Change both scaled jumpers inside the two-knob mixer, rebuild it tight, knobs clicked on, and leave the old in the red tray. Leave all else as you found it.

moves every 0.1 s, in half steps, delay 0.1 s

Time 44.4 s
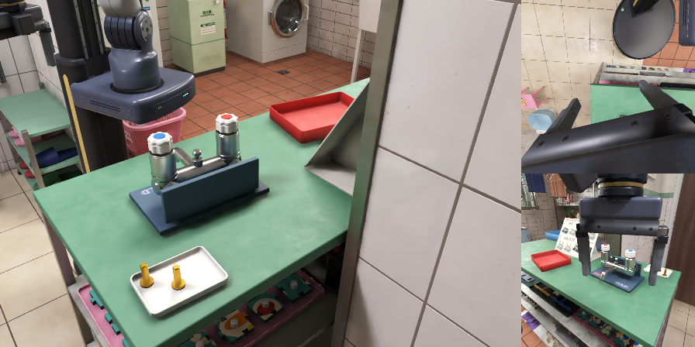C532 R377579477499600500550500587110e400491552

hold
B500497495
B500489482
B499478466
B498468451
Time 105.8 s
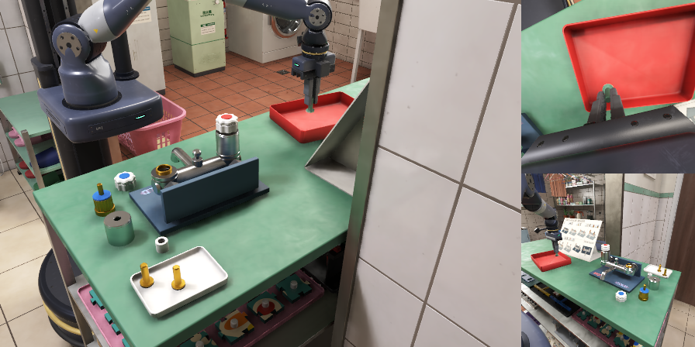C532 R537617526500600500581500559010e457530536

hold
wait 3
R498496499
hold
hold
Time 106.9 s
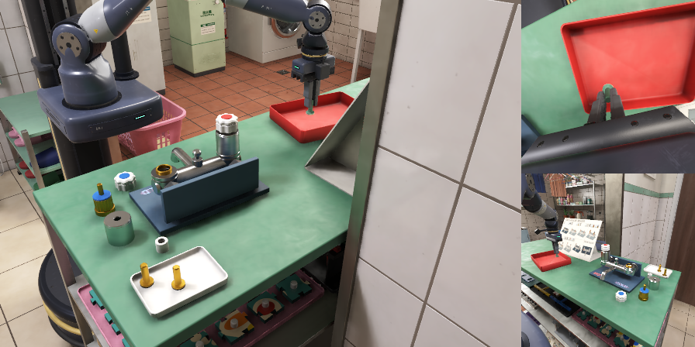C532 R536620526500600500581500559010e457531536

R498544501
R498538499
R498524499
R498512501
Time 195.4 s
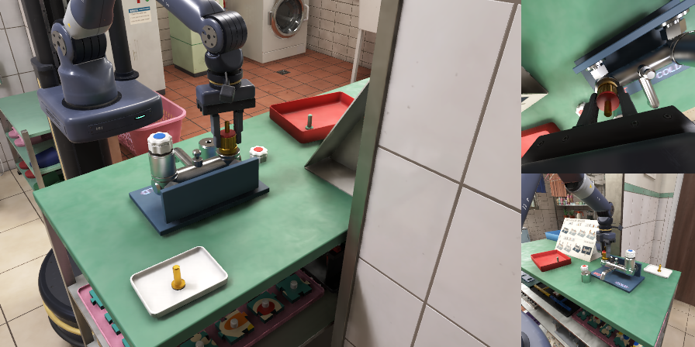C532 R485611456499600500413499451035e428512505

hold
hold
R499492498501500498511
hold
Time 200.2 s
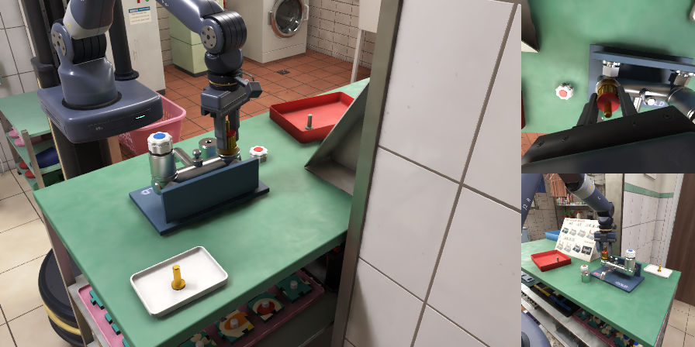C532 R485611456500600500451500413035e428512505

R496496499500418500500
R496494499500398500500
R496492499499394498500
R496492499499394498500
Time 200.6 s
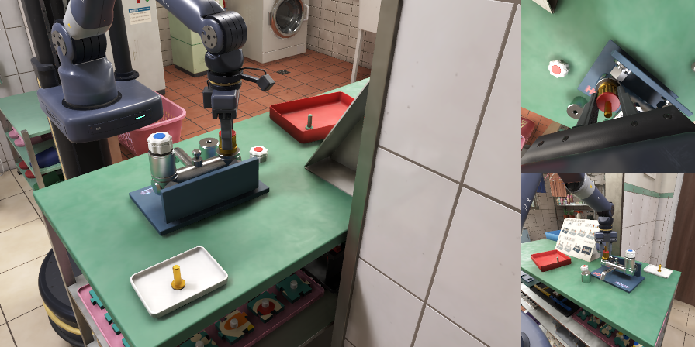C532 R485611456500600500509500400035e428512505

R496492499499394498500
R496492499499392498500
R498492499499392498500
R498492499499394498500
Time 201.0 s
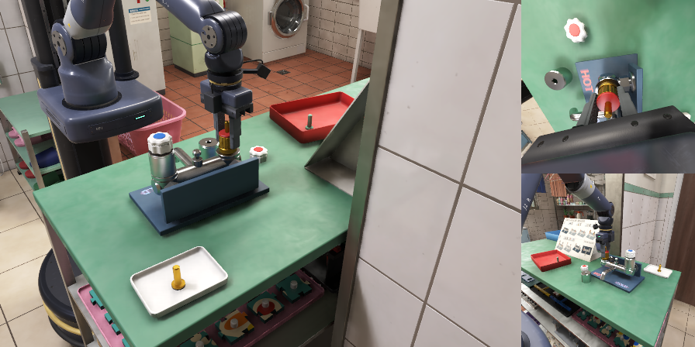C532 R485611456500600500577500436035e428512505

R498492499499392498500
R497492497499394498500
R497492497499394498500
R497492497499392498500
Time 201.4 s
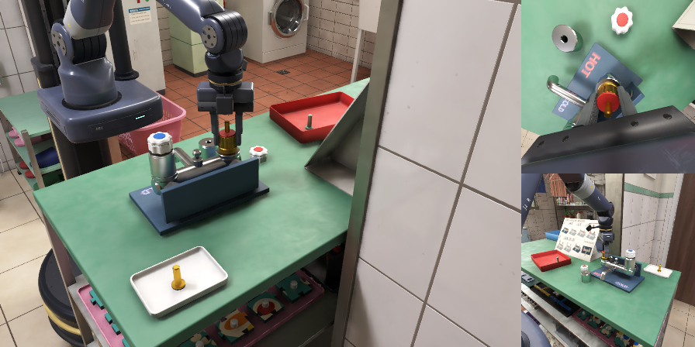C532 R485611456499600500600501509035e428512505

R498492499499392498500
R498492499499394498500
R498492499499392498500
R498492499501394498500
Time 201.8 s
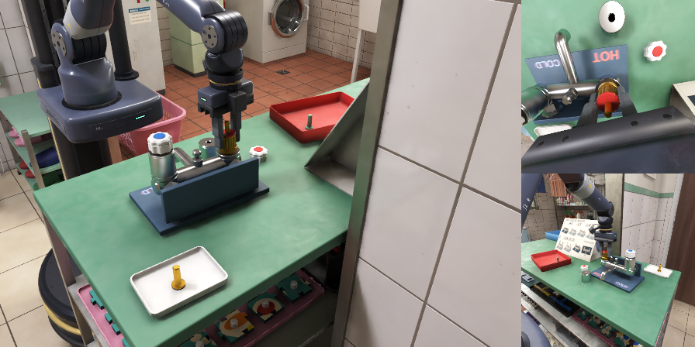C532 R485611456499600500563501578035e428512505

R499492498501394498500
R499492498501394498500
R499492498501394498500
R498492499501396498500
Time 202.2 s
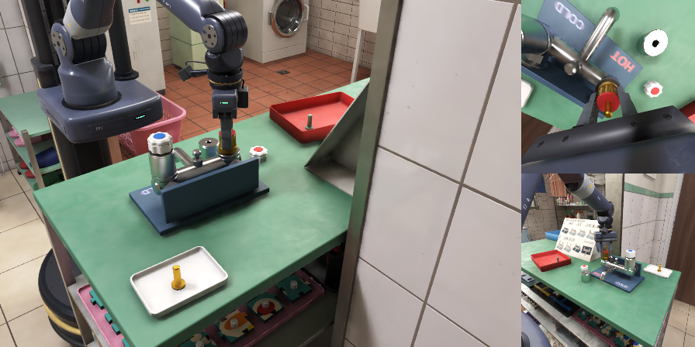C532 R485611456499600499489500599035e428512505

R498492501501396498500
R498492501501394498500
R498492501501394498500
R498492501500396500500
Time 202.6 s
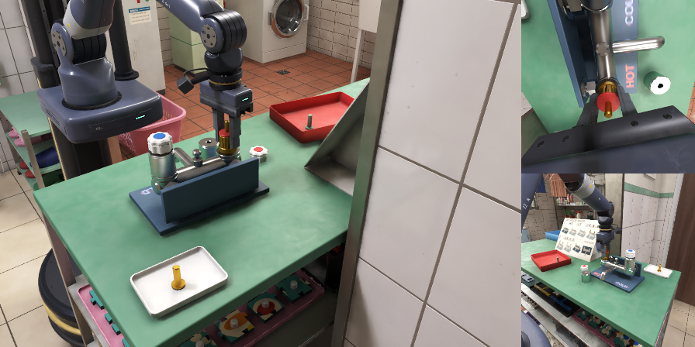C532 R485610456500600500421500562035e428512505

R498492501500396500500
R498492501500394500500
R498492501500394500500
R498492501499396498500
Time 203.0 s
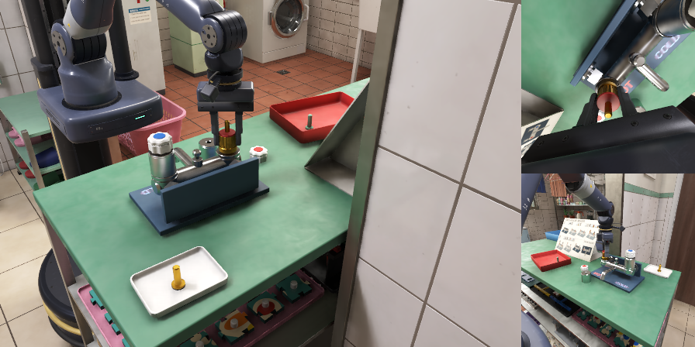C532 R485610456500600500401500488035e428512505

R498492501499402498500
R498492501499438498500
R496492501499476498500
hold
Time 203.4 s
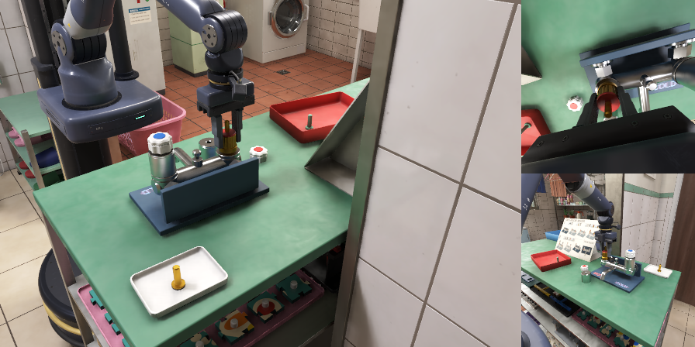C532 R485610456500600500423499437035e428512505

hold
R496492501500500500511
hold
R498498501
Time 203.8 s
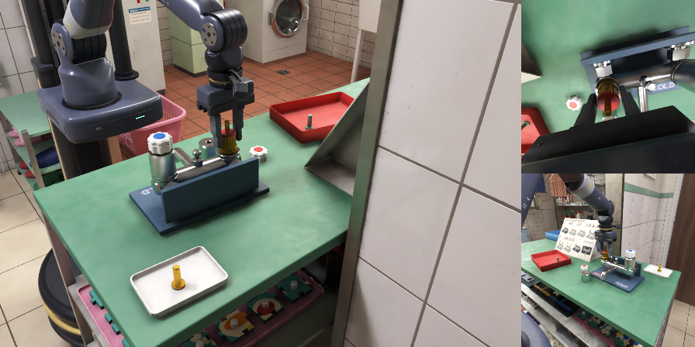C532 R485609456499600499423499436045e428512505

hold
R498502501502508499500
R496500501502544499500
R496502501500584500500
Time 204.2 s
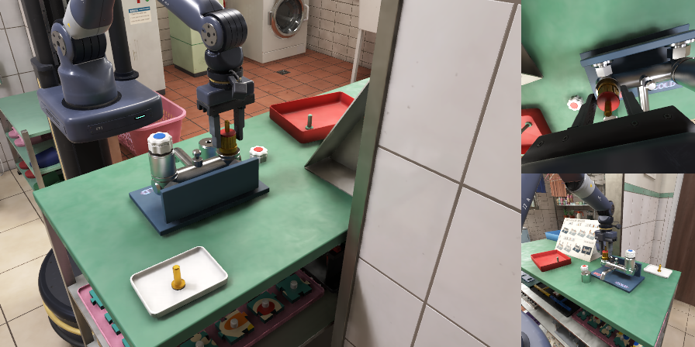C532 R485610456500600500419500441046e428512505

R496502501500604500500
R498502501500606500500
R498500501500604500500
R498500501500604500500
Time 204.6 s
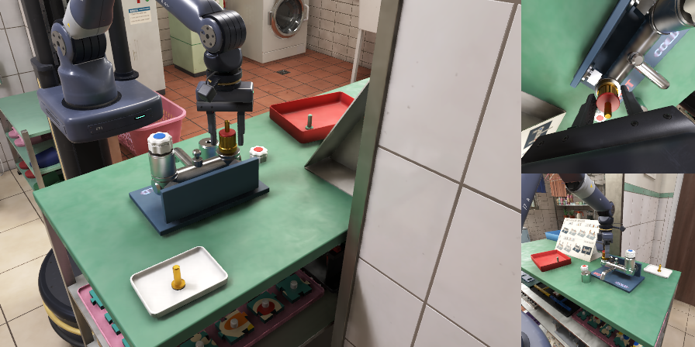C532 R485610456500600500401500512046e428512505

R498498501500606500500
R498498501501606502500
R498498501501606502500
R498498501500606500500
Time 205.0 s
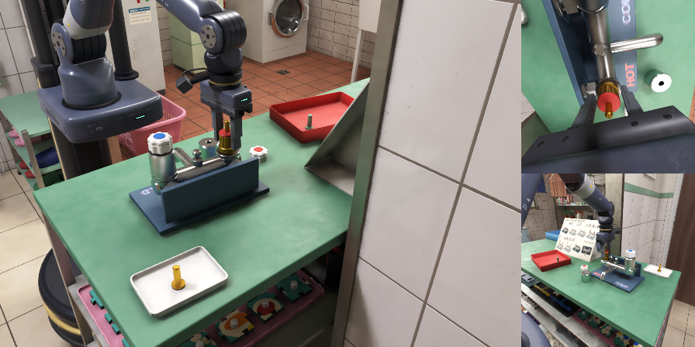C532 R485610456500600500439500579046e428512505

R499498502500606500500
R498498501500604500500
R498498501500604500500
R496498501500606500500
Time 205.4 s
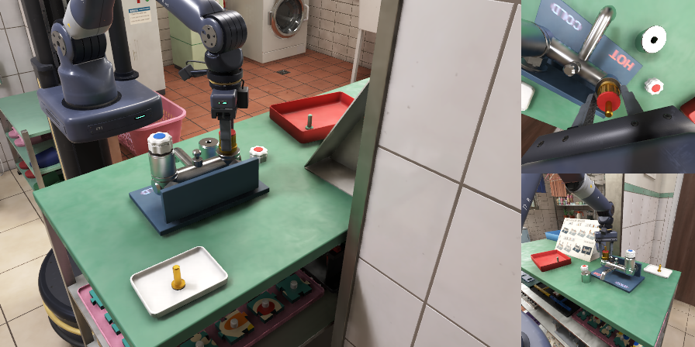C532 R485610456500600500513500599046e428512505

R496498501500606500500
R498498501500606500500
R498498501500604500500
R498498501500604500500
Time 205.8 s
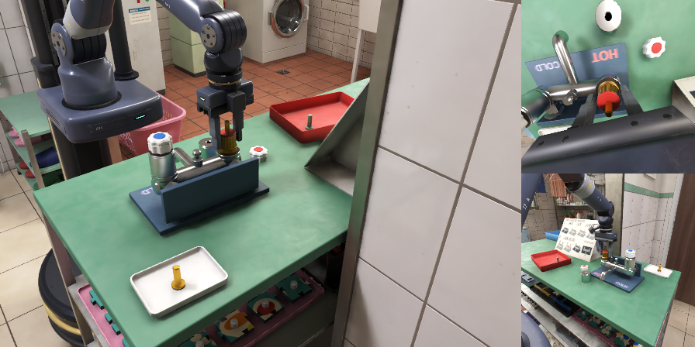C532 R485610456500600500580501560046e428512505

R498498501500604500500
R498498501500606500500
R498498501500606500500
R498500501500606500500
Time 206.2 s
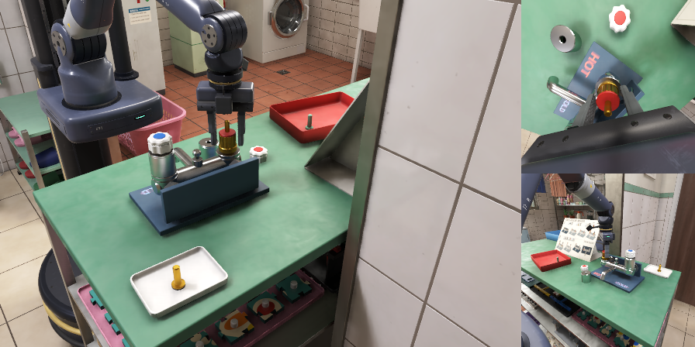C532 R485610456499600500599501486046e428512505

R498500501500604500500
R498498501500606500500
R496498501500606500500
R496498501500606500500
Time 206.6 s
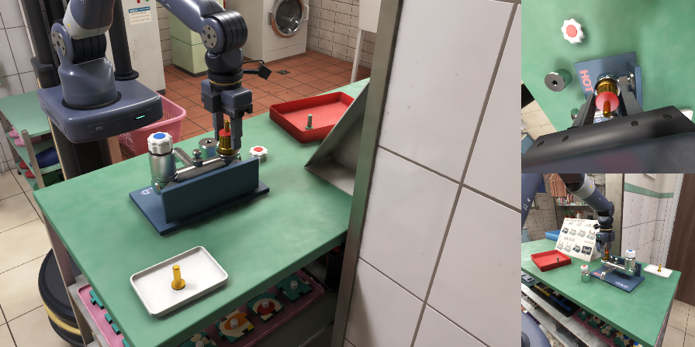C532 R485610456499600500559500419046e428512505

R499498502500604500500
R499498502500604500500
R498498501500606500500
R498498501500598500500
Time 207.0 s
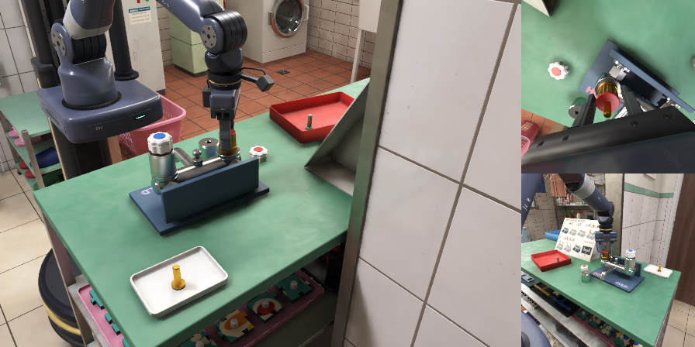C532 R485610456500600500485500401046e428512505

R498498501500562500500
hold
hold
hold
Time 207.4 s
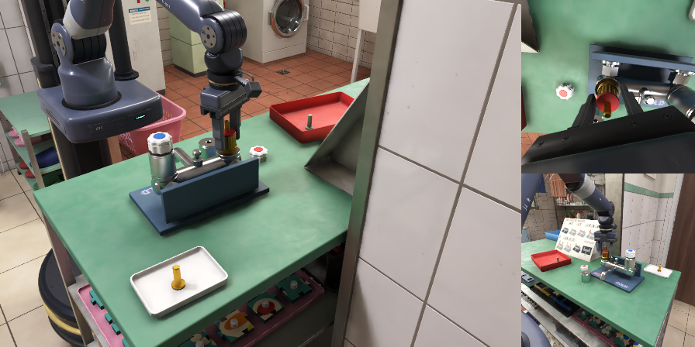C532 R485610456500600500450500414046e428512505

R498498501500500500460
R498498501500500500460
R498500501500500500460
R496500499499500498464
hold
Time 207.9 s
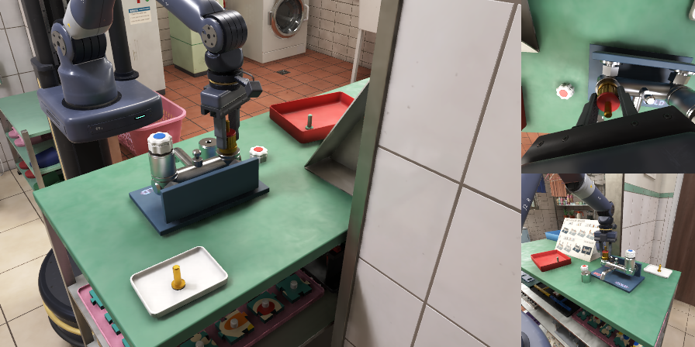C532 R485610456500600500450500414036e428512505

R496500499500500500500
R496498499500476500500
R496496499500434500500
R496496499500404500500
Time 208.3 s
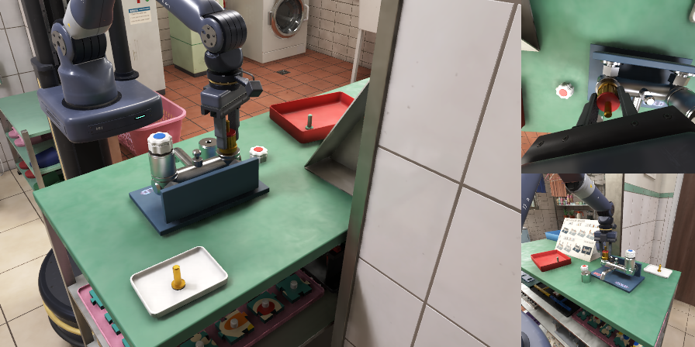C532 R485610456500600500461500408035e428512505

R496494499499394498500
R496494499499392498500
R496492499499392498500
R496492499499392498500
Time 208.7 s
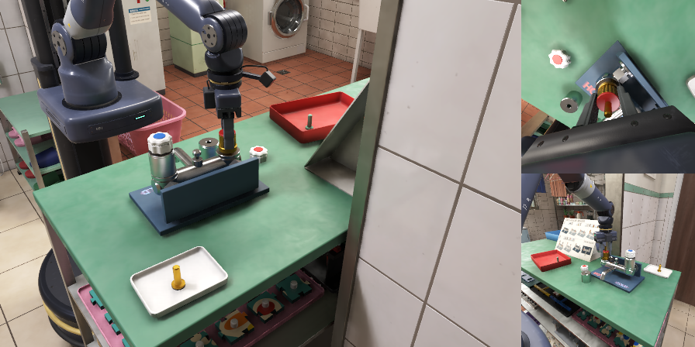C532 R485610456500600500527500404035e428512505

R498492499499394498500
R498492499499394498500
R498492499499394498500
R498492499499394498500
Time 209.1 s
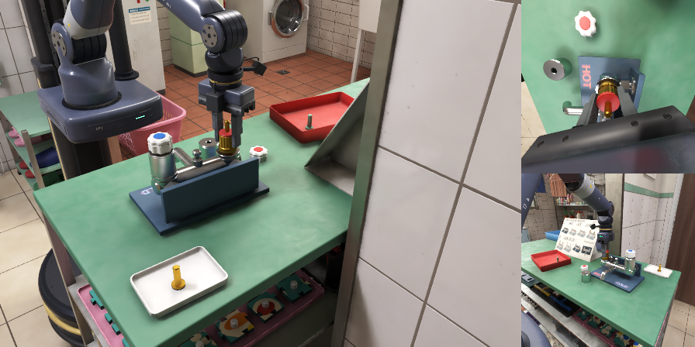C532 R485610456499600500592501461035e428512505

R498492499499394498500
R498492499499394498500
R498492499501394498500
R498492499501392498500
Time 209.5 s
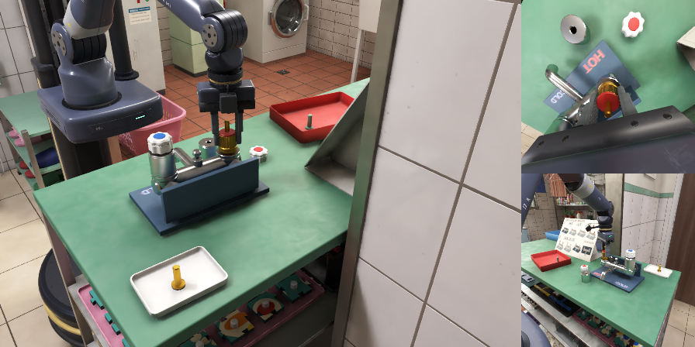C532 R485610456499600500596501528035e428512505

R498494499499394498500
R498494499499396498500
R498494499501394498500
R498494499501394498500
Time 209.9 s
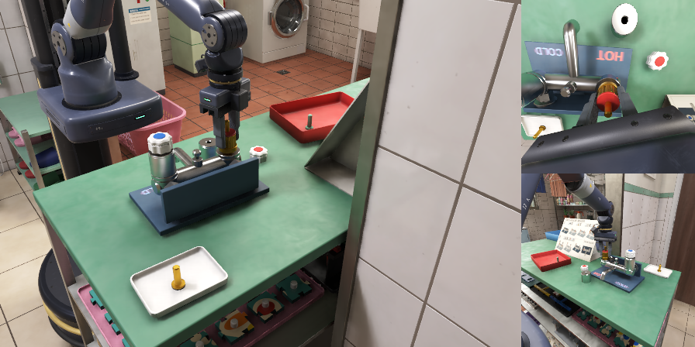C532 R485610456499600499547501588035e428512505

R498494499501394498500
R498494499501394498500
R498494501501394498500
R498494501501394498500
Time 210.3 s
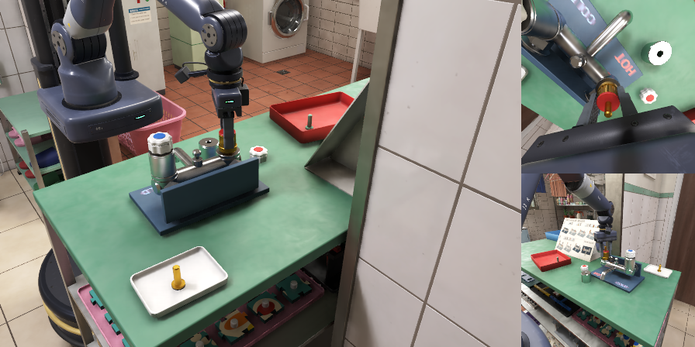C532 R485610456499600499470500595035e428512505

R498494501502396499500
R498494501500396500500
R498494501500394500500
R498494501500394500500
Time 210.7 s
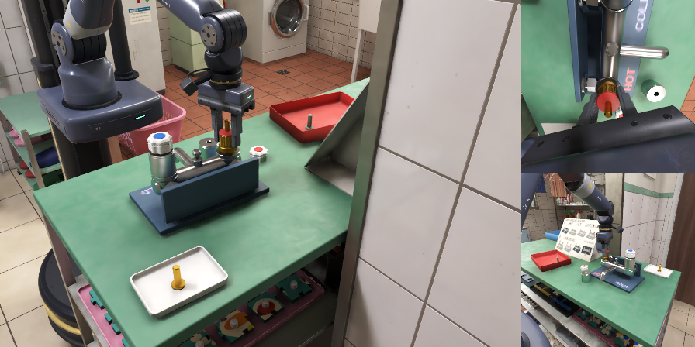C532 R485610456500600499411500546035e428512505

R498494501500394500500
R498494501500394500500
R498494501500394500500
R496494501500418500500
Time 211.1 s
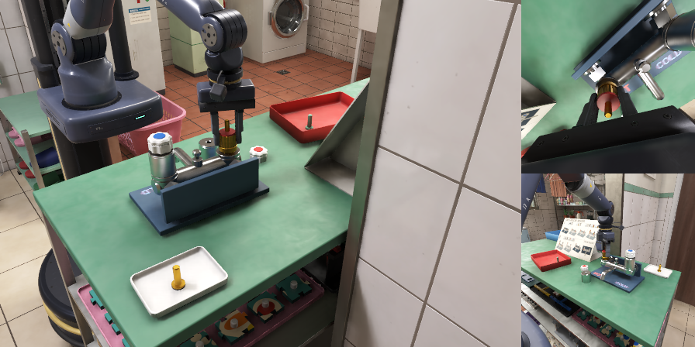C532 R485610456500600499405499469035e428512505

R496494501500460500500
hold
hold
R496494501500500500511
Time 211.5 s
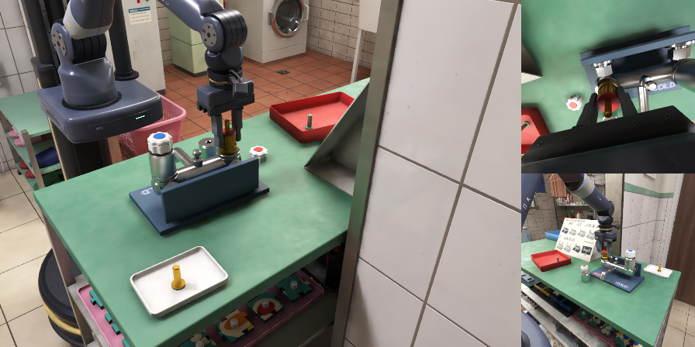C532 R485610456500600499423499436035e428512505

hold
hold
hold
R498500501502508499500
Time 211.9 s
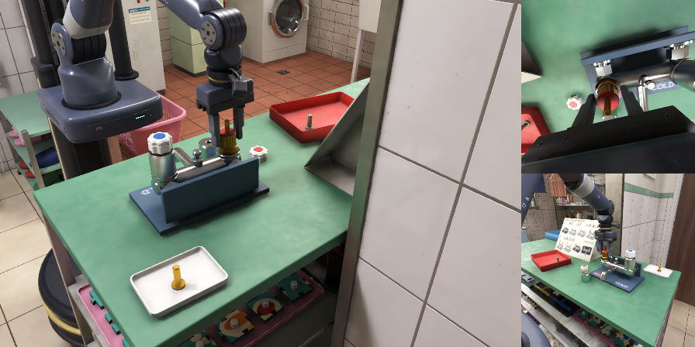C532 R485609456500600499423499436046e427512505

R498500501502544499500
R498502501500582500500
R498502501500600500500
R498502501500604500500
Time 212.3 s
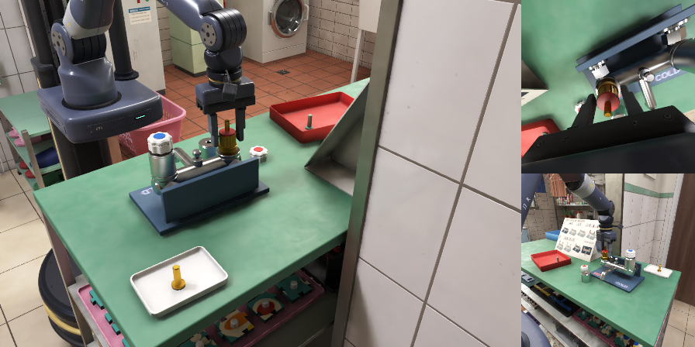C532 R485610456500600500407500463046e427512505

R496500501500604500500
R496498501500604500500
R498498501500604500500
R498498501501604502500
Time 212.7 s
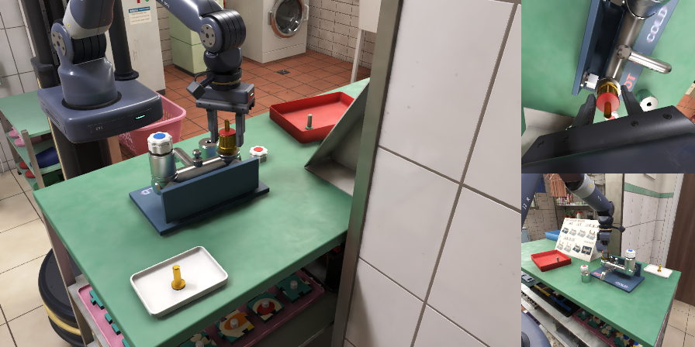C532 R485610456500600500408500540046e427512505

R498498501501604502500
R498498501500604500500
R498498501500606500500
R498498501500604500500
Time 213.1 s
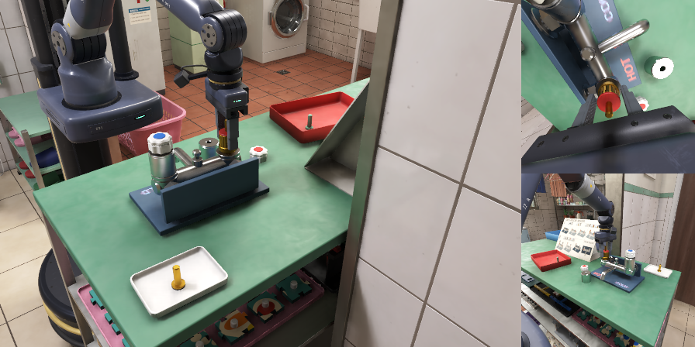C532 R485610456500600500473500596046e428512505

R498500501500604500500
R499500502500604500500
R498498501500606500500
R498498501500604500500
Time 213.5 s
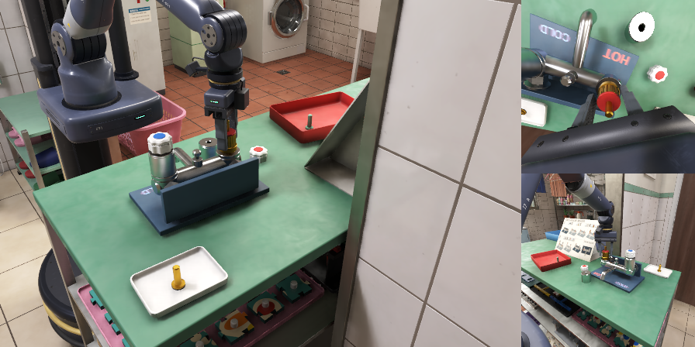C532 R485610456500600500548501588046e428512505

R498498501500604500500
R498498501500604500500
R496498501500604500500
R496498501500604500500
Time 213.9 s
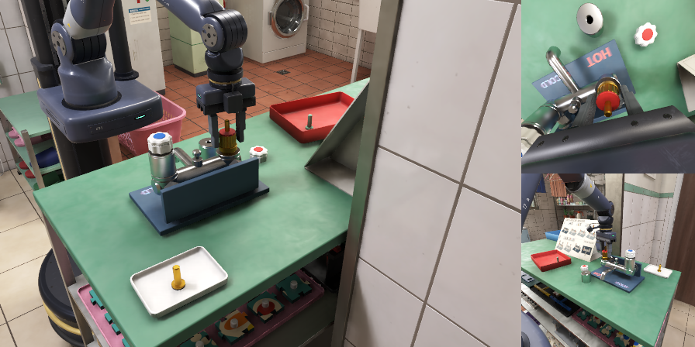C532 R485610456499600500593501537046e428512505

R498498501500604500500
R498498501500604500500
R498498501500604500500
R498498501499604498500
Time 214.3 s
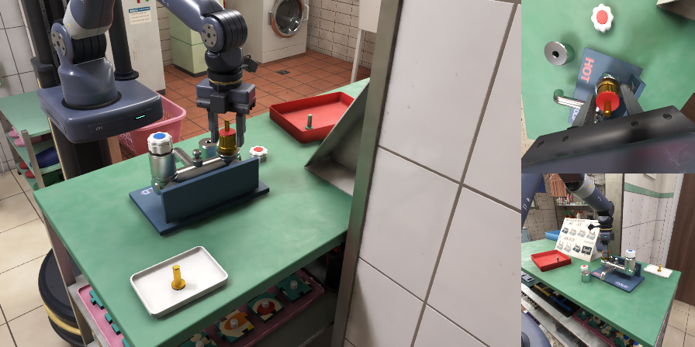C532 R485610456499600500588501452046e428512505

R498498501499606498500
R496498501500598500500
R498498501500560500500
hold
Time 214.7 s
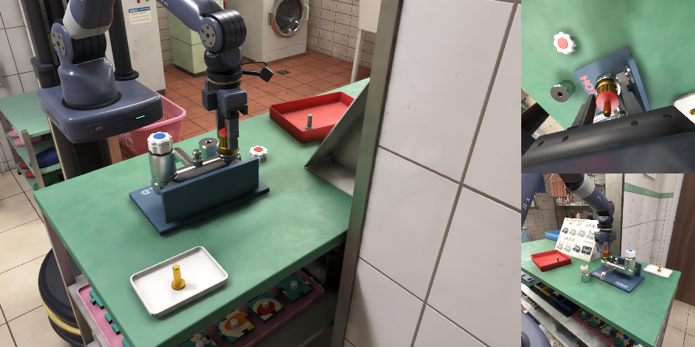C532 R485610456500600500539500408046e428512505

R498498501500502500500
hold
R498500501500500500460
R498500501500500500460
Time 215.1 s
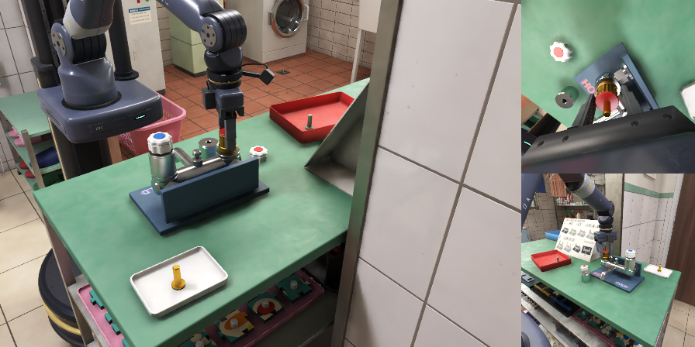C532 R485610456500600500530500405046e428512505

R498498501500500500460
R498498499499500498464
R498498501499492498500
R498496501500454500500
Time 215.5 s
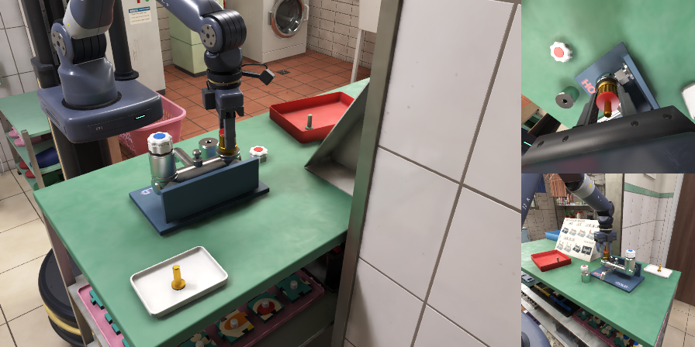C532 R485610456500600500531500405035e428512505

R498494501500414500500
R498492501500394500500
R498492501499390498500
R498492501499390498500
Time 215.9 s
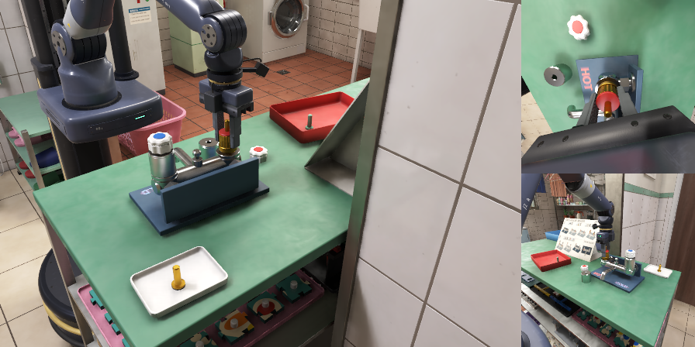C532 R485610456500600500581500442035e428512505

R498492501499390498500
R498492501499390498500
R498492501499390498500
R498492501499390498500
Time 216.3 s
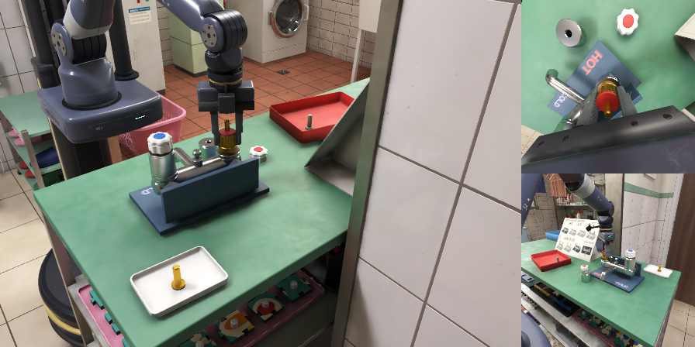C532 R485610456499600500598501520035e428512505

R498492501499390498500
R498492501499390498500
R496492501501390498500
R496492501501390498500
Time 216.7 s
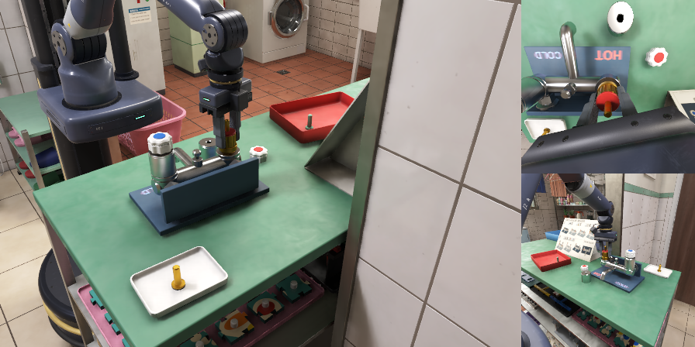C532 R485610456499600499552501585035e428512505

R496492499501390498500
R496492499501390498500
R496492499501398498500
R496492499502436499500
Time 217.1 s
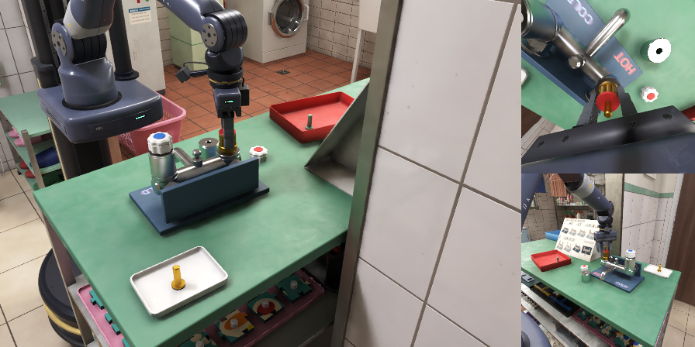C532 R485610456500600499473500596035e428512505

R496494499500478500500
R498500501
hold
hold
